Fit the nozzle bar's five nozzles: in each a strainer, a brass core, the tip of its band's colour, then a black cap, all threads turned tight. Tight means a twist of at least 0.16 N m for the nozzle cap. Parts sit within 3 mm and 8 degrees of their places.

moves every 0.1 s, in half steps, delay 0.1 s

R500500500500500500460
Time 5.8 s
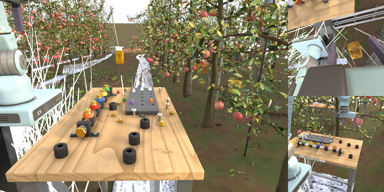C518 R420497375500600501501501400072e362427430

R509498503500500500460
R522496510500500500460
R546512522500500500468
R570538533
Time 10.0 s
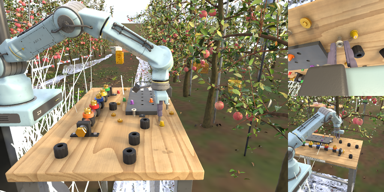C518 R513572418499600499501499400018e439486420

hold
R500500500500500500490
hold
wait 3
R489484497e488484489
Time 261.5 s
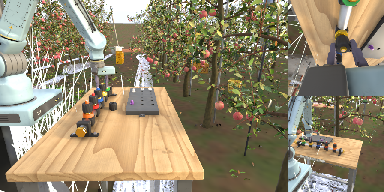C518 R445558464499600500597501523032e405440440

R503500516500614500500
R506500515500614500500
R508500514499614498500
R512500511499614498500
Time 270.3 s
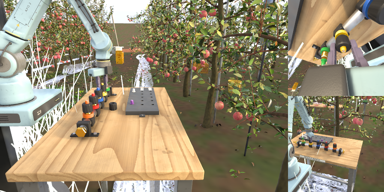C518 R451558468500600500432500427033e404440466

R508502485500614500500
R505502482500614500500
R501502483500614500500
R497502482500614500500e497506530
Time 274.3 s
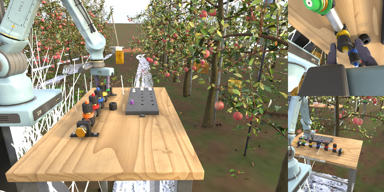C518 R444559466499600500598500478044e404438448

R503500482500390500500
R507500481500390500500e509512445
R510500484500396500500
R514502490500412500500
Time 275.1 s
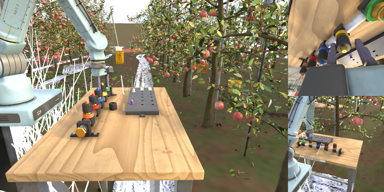C518 R446558462500600500553500585044e406442432

R500500500501500502500
hold
R500500500500500500500
R500500500499500498481
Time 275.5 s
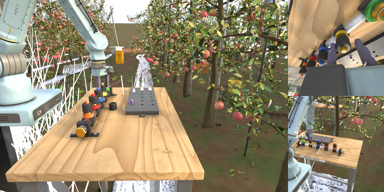C518 R446558462499600500553500585044e407443431

hold
hold
hold
hold
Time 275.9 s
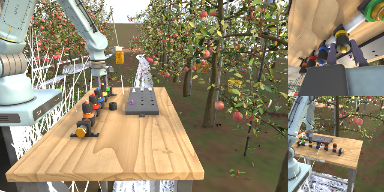C518 R446558462500600500553500585033e407442432

hold
R500500500501508502500
R496500501501532502490
R493500506500562500500
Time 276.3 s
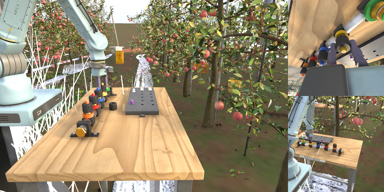C518 R446558462499600500557500582032e407442432

R492500509500590500500
R493500512500608500500
R496500514500614500500
R498500515500616500500
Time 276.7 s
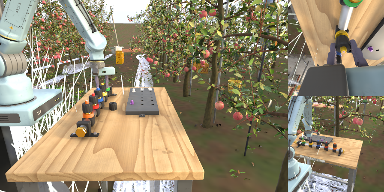C518 R445559464499600500596501527032e405440439

R503500516499618498500
R505500515500616500500
R508500512500614500500
R512500511499614498500
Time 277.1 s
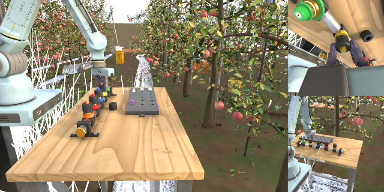C518 R445559468499600500582501443032e405439449

R513500509500616500500
R514500506500616500500
R515500502499614498500
R516500499500616500500
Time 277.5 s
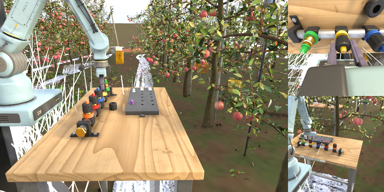C518 R448559469500600500510500401032e405439457

R515500495500616500500
R514500492500616500500
R512500490500616500500
R511500486498616501500
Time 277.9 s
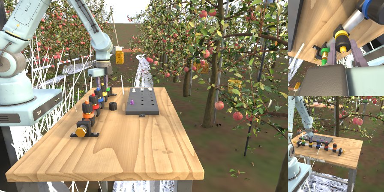C518 R451559468500600500430500428032e405440465

R506500486500614500500
R504500484500616500500
R499500484500616500500
R497500484500612500500
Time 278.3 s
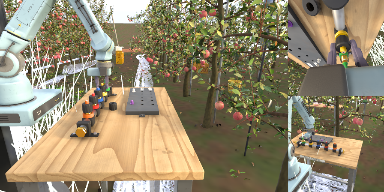C518 R453559465500600500400500507032e405441472

R496500487500602500500
R495500489500590500500
R493500492500576500500
R494500493500560500500
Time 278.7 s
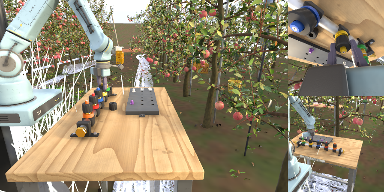C518 R451559462500600500430500572032e404443479

R494500495500548500500
R497500497500542500500
R495500497500538500500
R497500497500530500500
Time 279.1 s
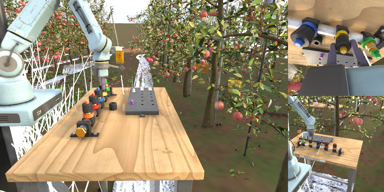C518 R451559461500600500458500591033e404444483

R498500499500518500500
hold
hold
R500500500500502500510
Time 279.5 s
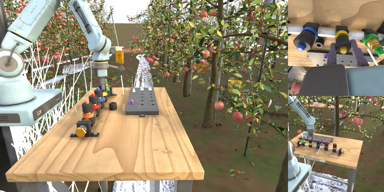C518 R450559461500600500467500594033e403444485

hold
hold
hold
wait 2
R501498498
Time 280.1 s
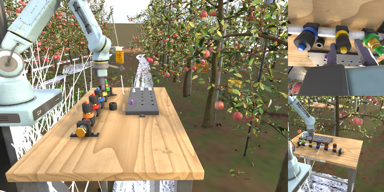C518 R450559461500600500468500595043e403444485

R501490498
R501474498
R499458498500496500500
R500440500500476500500
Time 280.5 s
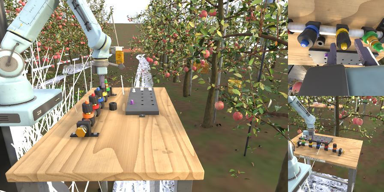C518 R450555461500600500467500594043e402443484

R504430499498450501500
R509430495498430501500
R514440492500420500500
R521450485500414500500
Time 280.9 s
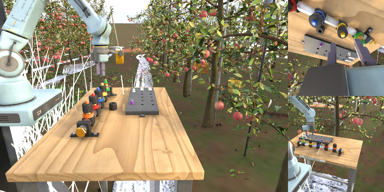C518 R452541460500600499433501574043e393436479

R527462479500414500500
R533482478500414500500
R536502475500414500500
R531524478498412501500
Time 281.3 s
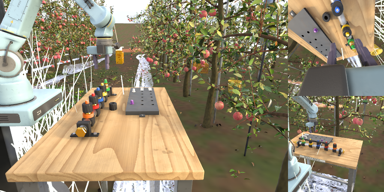C518 R457534456500600500402500518043e392434470

R523538485498414501500
R514544492500414500500
R510546493500414500500
R508550493500412500500
